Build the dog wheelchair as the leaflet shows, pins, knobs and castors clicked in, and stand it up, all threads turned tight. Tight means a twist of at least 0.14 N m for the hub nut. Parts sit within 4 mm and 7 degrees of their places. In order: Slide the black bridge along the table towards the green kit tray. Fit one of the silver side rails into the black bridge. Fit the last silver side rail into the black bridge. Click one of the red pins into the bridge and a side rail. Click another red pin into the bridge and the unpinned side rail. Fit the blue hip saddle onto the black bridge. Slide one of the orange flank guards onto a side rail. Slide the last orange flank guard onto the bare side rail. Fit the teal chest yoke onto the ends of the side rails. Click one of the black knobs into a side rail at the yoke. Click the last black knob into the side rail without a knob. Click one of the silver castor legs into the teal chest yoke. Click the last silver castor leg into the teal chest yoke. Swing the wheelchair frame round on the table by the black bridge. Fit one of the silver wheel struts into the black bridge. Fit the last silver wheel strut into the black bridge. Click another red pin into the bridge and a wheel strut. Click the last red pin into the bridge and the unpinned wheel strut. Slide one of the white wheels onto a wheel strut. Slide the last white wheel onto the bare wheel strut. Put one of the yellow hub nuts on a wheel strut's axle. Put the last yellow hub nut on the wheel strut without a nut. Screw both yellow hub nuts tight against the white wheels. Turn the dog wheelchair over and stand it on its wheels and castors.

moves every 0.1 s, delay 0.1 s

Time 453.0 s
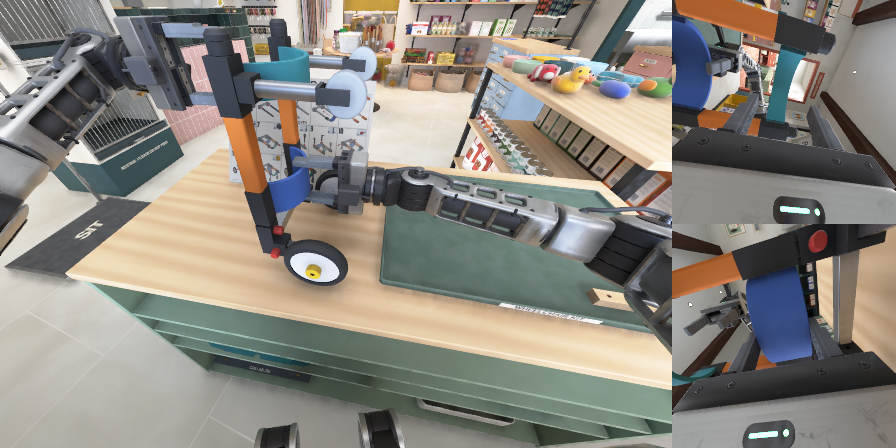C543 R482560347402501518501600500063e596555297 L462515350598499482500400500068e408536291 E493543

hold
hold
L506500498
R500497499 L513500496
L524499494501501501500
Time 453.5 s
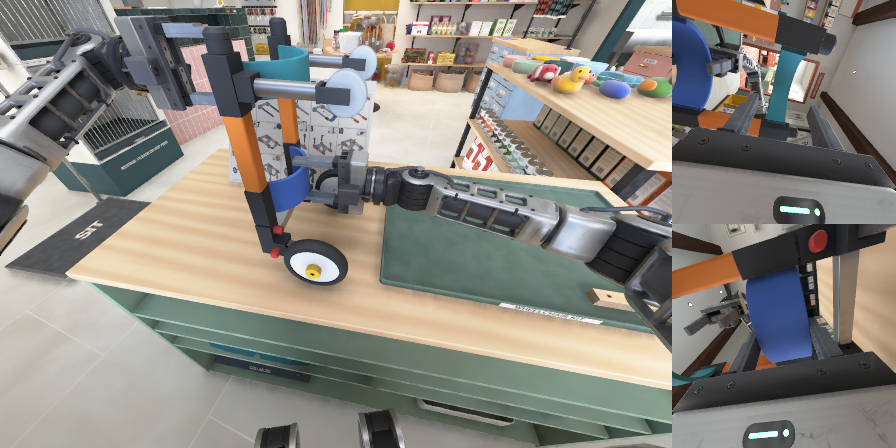C543 R482559347402501518501600500063e596555297 L463515350598499483499400500068e408536290 E493543

L532499493501501502500
L538500492501501502500
L538500491
L535500492
L530500493
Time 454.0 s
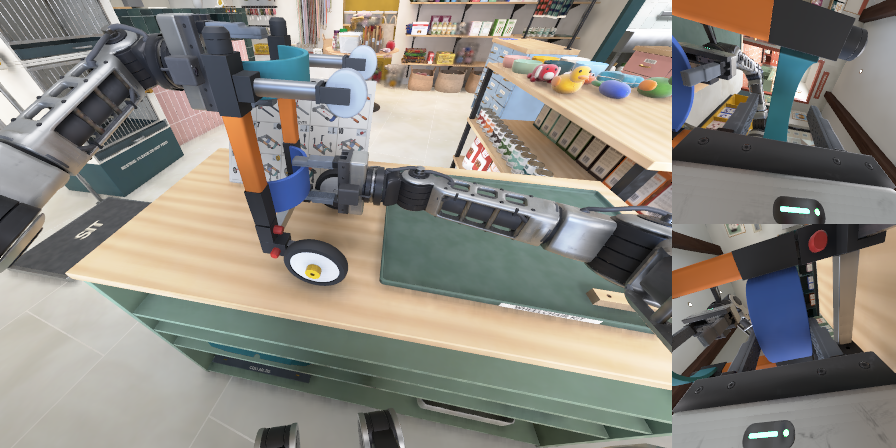C543 R482559347402501518501600500063e596555297 L480515347598502481502400499068e410539291 E493543

L525501494501500501500e503498502
L522500495e504497503
L518499496500500500500
L514500496
hold
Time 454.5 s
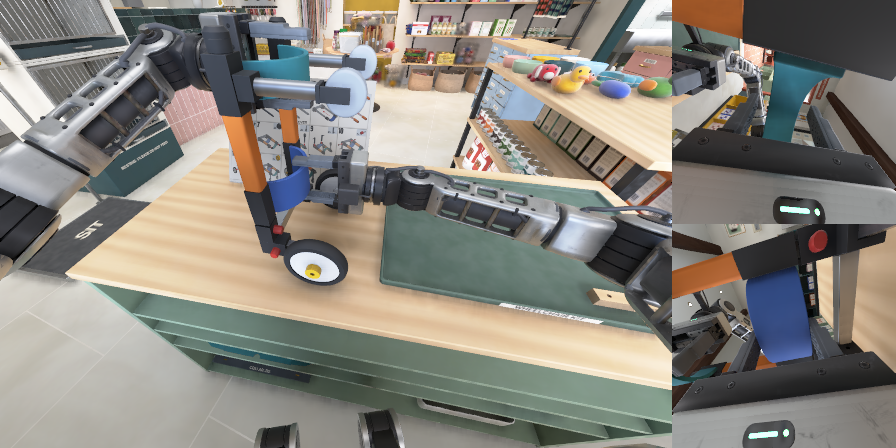C543 R482559347402501518501600500063e596555298 L493515344598503481502400498068e412540293 E493543

L502500499
hold
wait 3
L499499499
L499499498
hold
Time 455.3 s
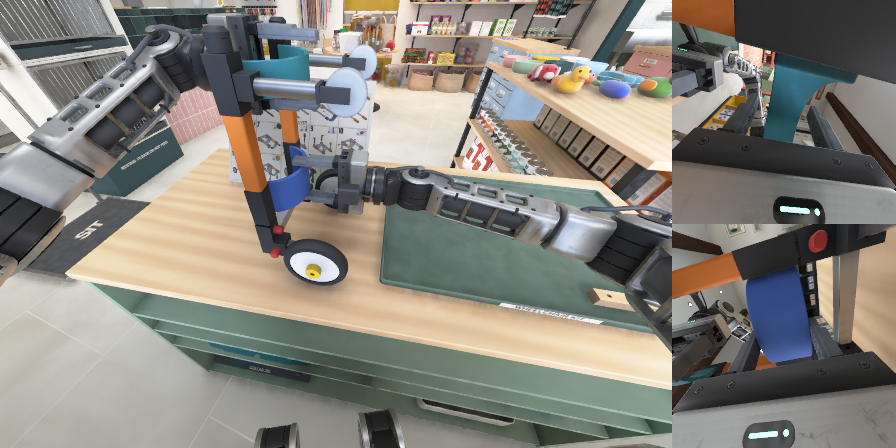C543 R482559347402501518501600500063e596555297 L495516344598503481502400499068e413540293 E493543

hold
hold
L500499500500500500460
L500499500500500500460
L500500499500500500460
L500499499500500500490
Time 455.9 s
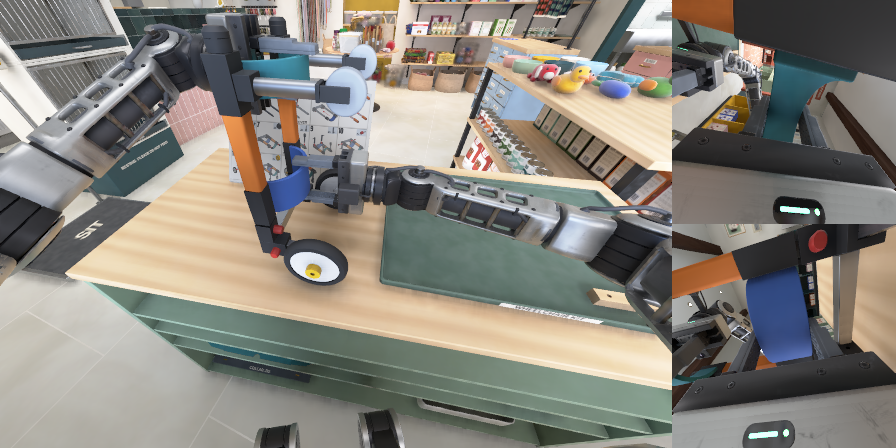C543 R482559347402501518501600500063e596555298 L495516344598503481502400499039e413540293 E493543

R499498499500500502500 L501499499500500500490
L501499499500500500490
hold
R500497500
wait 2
L500499499
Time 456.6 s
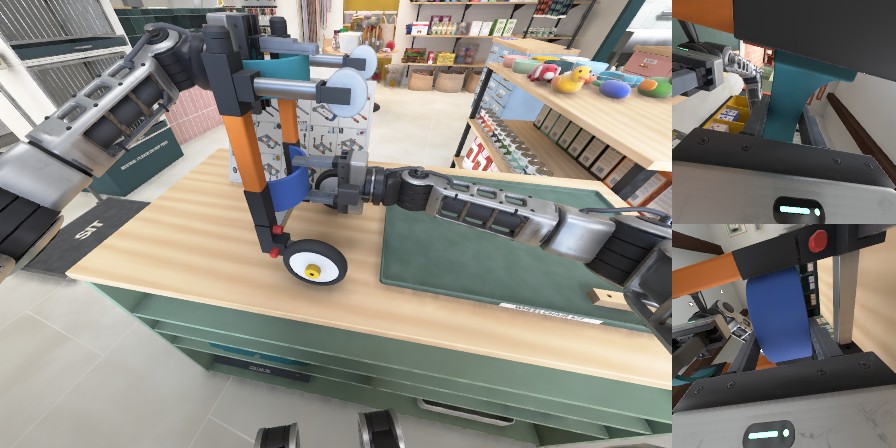C543 R481559346402500518500600500063e596555297 L495516343598503481503400499039e413540293 E493543

hold
hold
R500499499500500500522
L500499499500500499500
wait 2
R504502499
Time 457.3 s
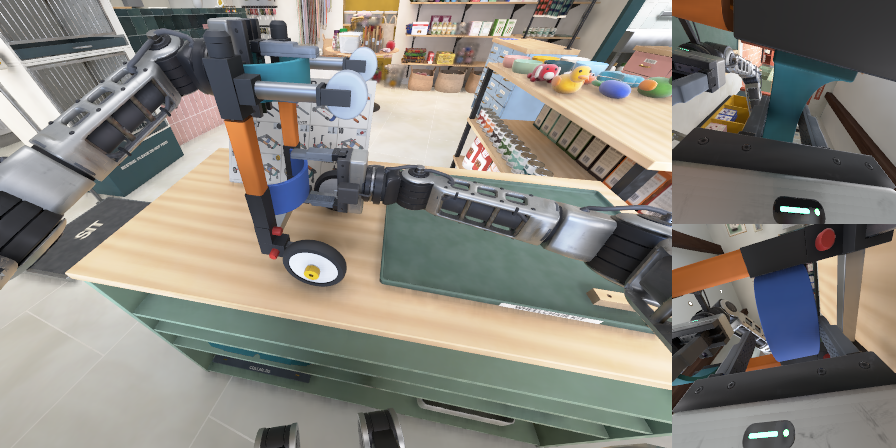C543 R481558346402501518501600500085e596555298 L495516343598502481502400499039e412541292 E493543

R509501498
R520500496 L500498500501500502500
R532500493 L501499500501500504500
R541500491 L502503500502500508500
R545500491 L503506500503499513500
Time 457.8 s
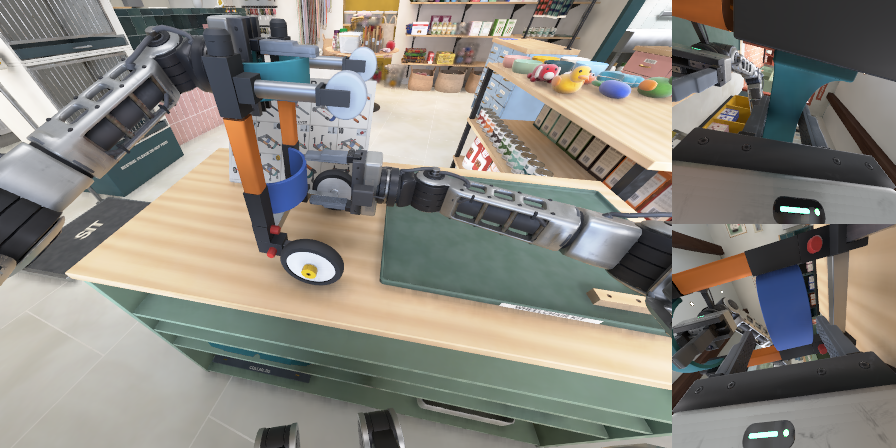C543 R488559345402501518501600500085e603555293 L495516344598503481503400499039e413540293 E493543

R547497491 L503508500503499517500
R548493490 L503511499504500521500
R549488490 L503513499504500522500
R549481490 L504516499505500523500
R548474491 L504521499505500522500
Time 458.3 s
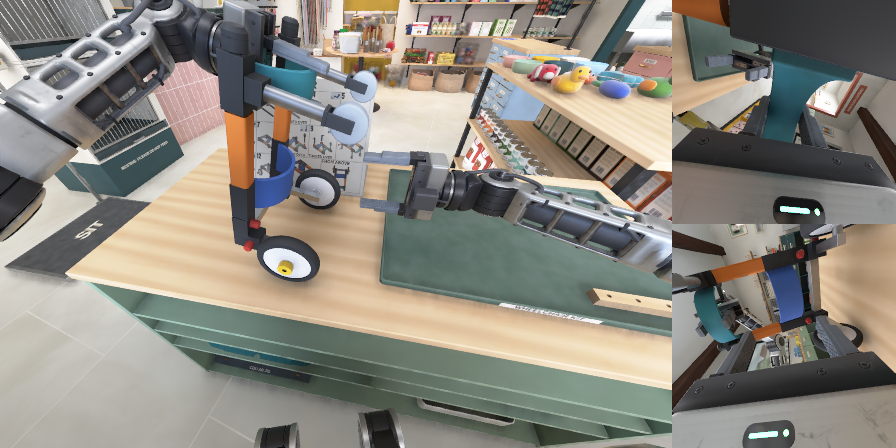C543 R512557341402501519501600500085e618549277 L496521344594529482529404495039e414530294 E493543

R548469491 L503525500505500522500
R545467492 L503527500504500521500
R540469493 L504529500504500520500
R530475495 L504532500504500520500
R520483496 L503533499504500520500
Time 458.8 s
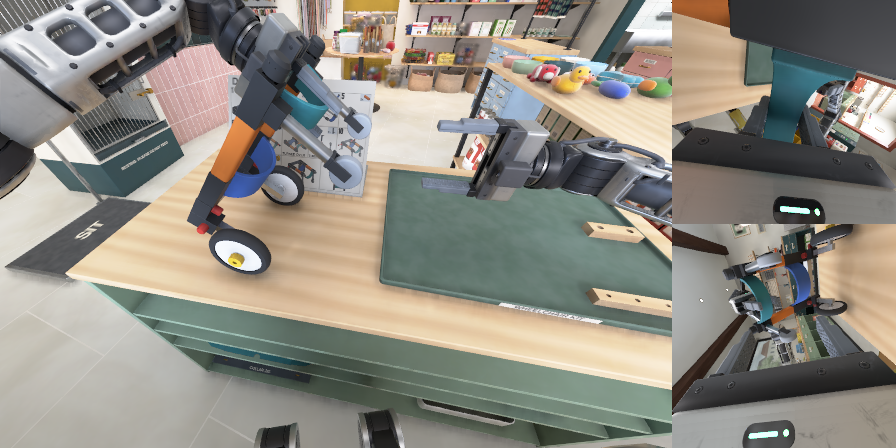C543 R540541336402501519501600500085e627536262 L498534343572568486567427488039e419520296 E493543

R511491498 L503535499504500519500
L503537500504501520500
L503539500504500520500
R500500500 L502540499504500519500
L502539499504500518500
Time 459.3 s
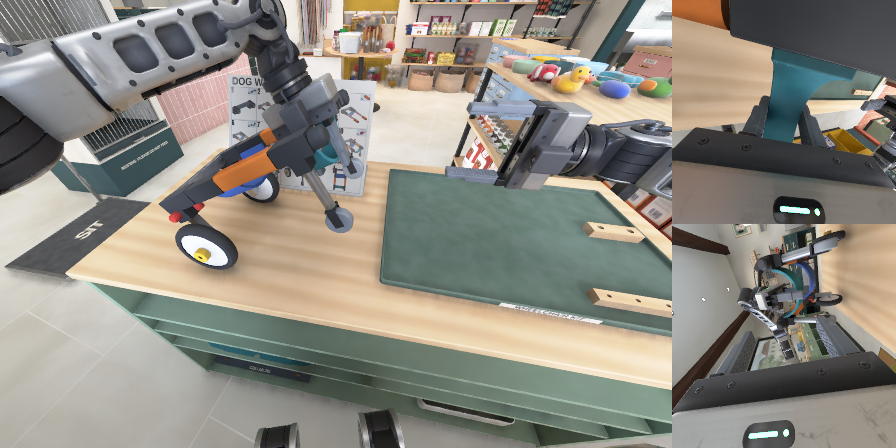C543 R545536335402501518501600500085e628533258 L500554343541591492589458483039e427517297 E493543

L502536500503500517500
L502532500503500515500
L501528499503500513500
L501525500502500511500
L501522500502500510500
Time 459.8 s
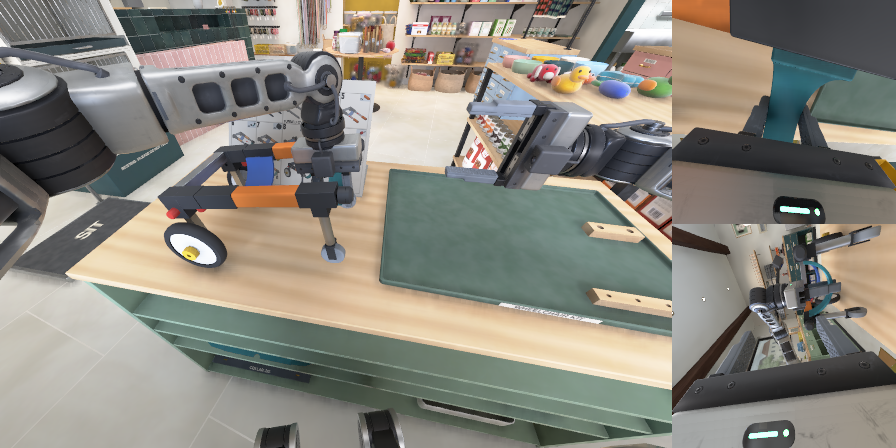C543 R545536335402501518501600500085e628533258 L501573343512599498598488482039e437519300 E493543

L501518499502500508500
L501512499501500505500
L500505500500500503500
L500501500
hold
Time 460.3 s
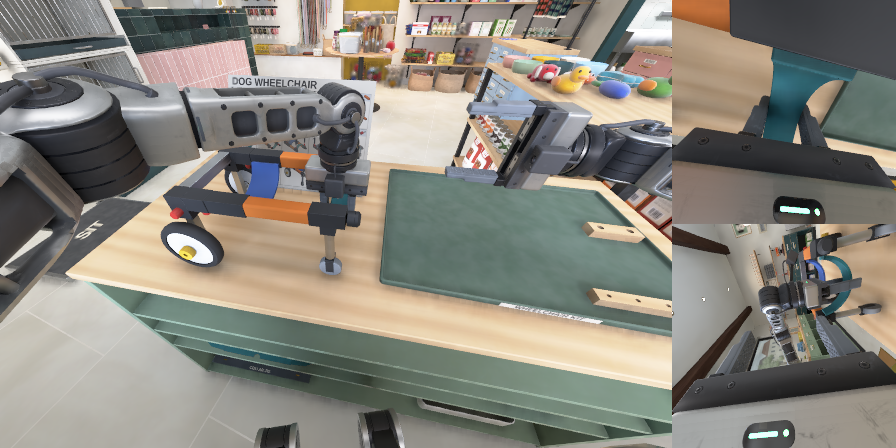C543 R545536335402501518501600500085e628534258 L502582343499600500598501482039e444521300 E493543

hold
hold
hold
R500501501
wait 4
L500501499
L499501498
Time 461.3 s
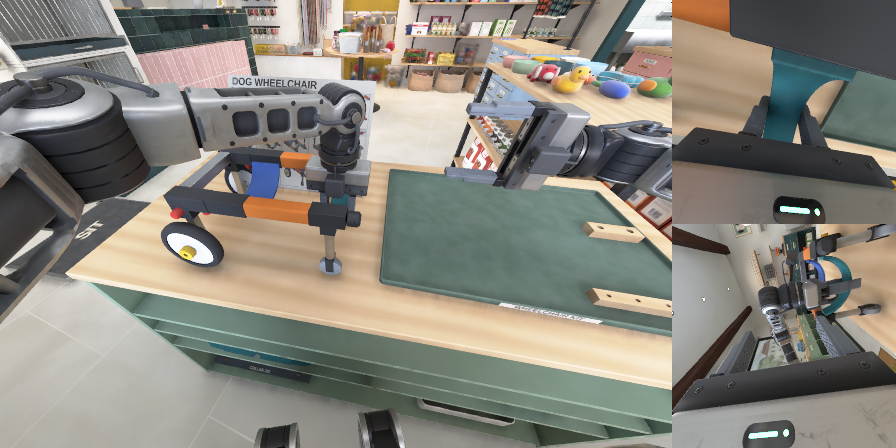C543 R545536335402500518500600500085e628534259 L502582343499600500598501482039e444521301 E493543

hold
L500501499
hold
L500501499500500500525
hold
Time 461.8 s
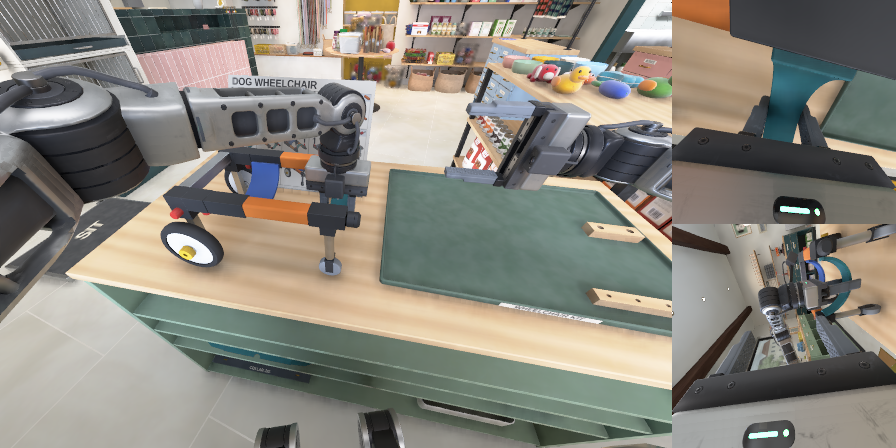C543 R545536335402500518501600500085e628534258 L501582342499600500598501482040e444521300 E493543

L500500500
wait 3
L500499500
L500494500
L500486500
L500474500
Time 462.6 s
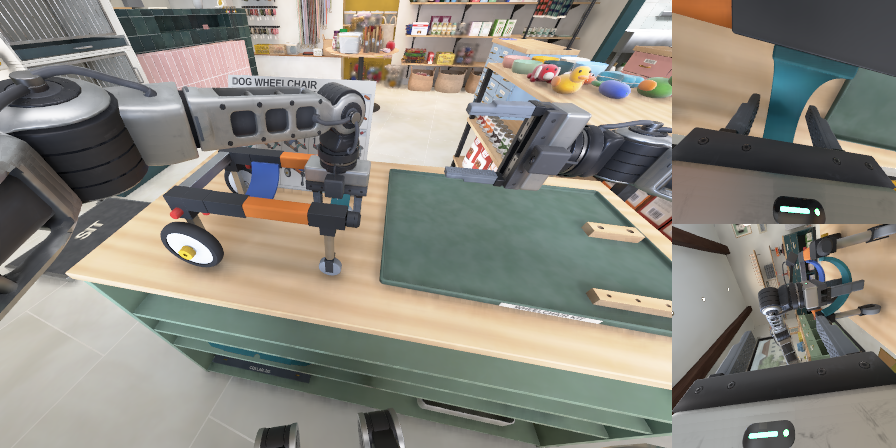C543 R545536335402501518501600500085e628534258 L501581342499600500598501482064e443520300 E493543

L500464500
L500457500
L500454500
L498453498
L494454495
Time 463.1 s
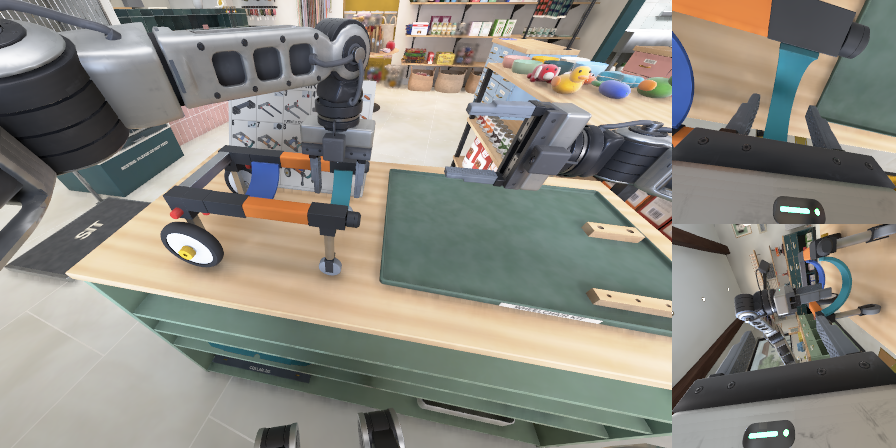C543 R545536335402500518501600500085e628534258 L501562342499600500598501482064e445511299 E493543

L484456489
L475460482
L470467478
L472475478
L478484484
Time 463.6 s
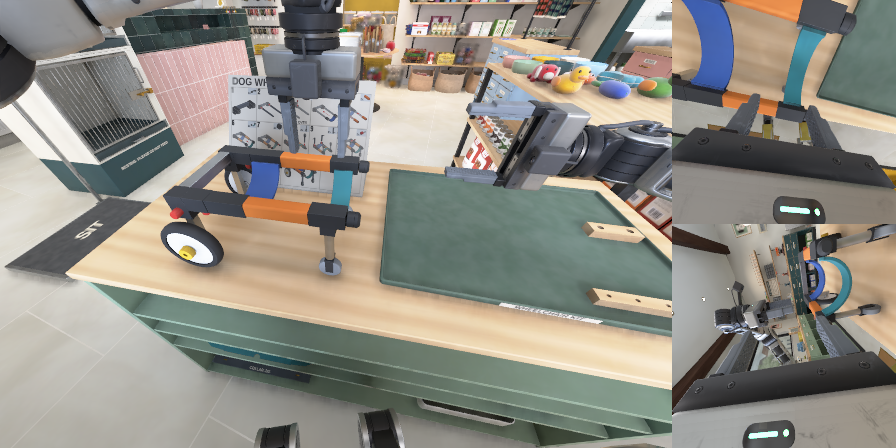C543 R545536335402500518500600500085e628534258 L492540335499600500598501482064e435500294 E493543

L487491490e486492493
L494496495
hold
hold
hold
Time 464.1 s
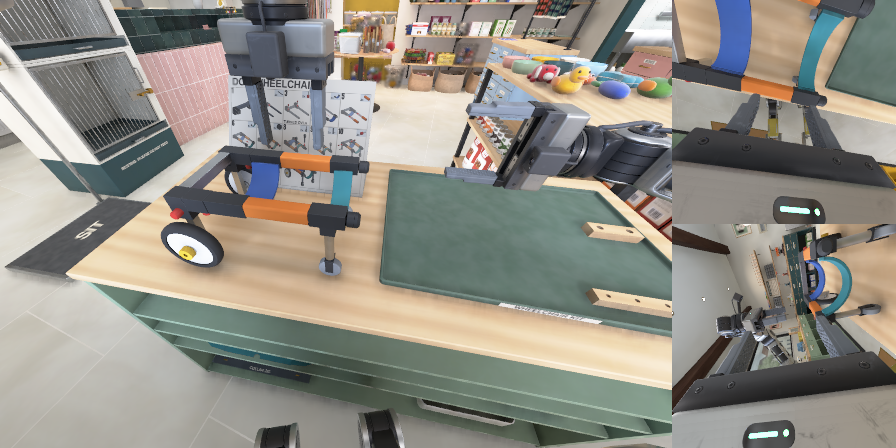C543 R545536335402500518501600500085e628534259 L485535330499600500598501482064e428497291 E493543

hold
hold
L500501501
hold
hold
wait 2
